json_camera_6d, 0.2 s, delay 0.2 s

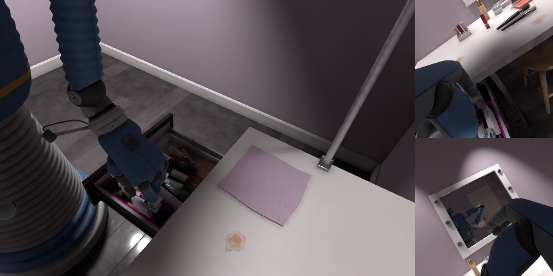R -324 153 368, 95 18 25, 17 36 -92, 154, tips 26 -17 196, 37 167 199, 7 168 200, -22 168 194. L -180 165 751, -3 72 70, -83 -41 38, 32, tips 26 -35 198, 27 -116 199, 11 -71 101, -18 -68 90. Camera 775, 5 -71 -70
{"right": {"position": [-0.324, 0.153, 0.368], "rotation": [0.251, -0.917, -0.309, 0.174, 0.357, -0.918], "gripper": 0.154, "thumb": [0.026, -0.017, 0.196], "index": [0.037, 0.167, 0.199], "middle": [0.007, 0.168, 0.200], "ring": [-0.022, 0.168, 0.194]}, "left": {"position": [-0.180, 0.165, 0.751], "rotation": [-0.558, 0.565, -0.607, -0.829, -0.410, 0.380], "gripper": 0.032, "thumb": [0.026, -0.035, 0.198], "index": [0.027, -0.116, 0.199], "middle": [0.011, -0.071, 0.101], "ring": [-0.018, -0.068, 0.090]}}

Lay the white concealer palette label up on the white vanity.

{"right": {"position": [-0.324, 0.153, 0.368], "rotation": [0.252, -0.918, -0.307, 0.175, 0.355, -0.918], "gripper": 0.154, "thumb": [0.026, -0.017, 0.196], "index": [0.037, 0.167, 0.199], "middle": [0.007, 0.168, 0.200], "ring": [-0.022, 0.168, 0.194]}, "left": {"position": [-0.180, 0.161, 0.750], "rotation": [-0.559, 0.568, -0.604, -0.828, -0.419, 0.372], "gripper": 0.017, "thumb": [0.027, -0.046, 0.196], "index": [0.028, -0.106, 0.198], "middle": [0.011, -0.071, 0.101], "ring": [-0.018, -0.068, 0.091]}}
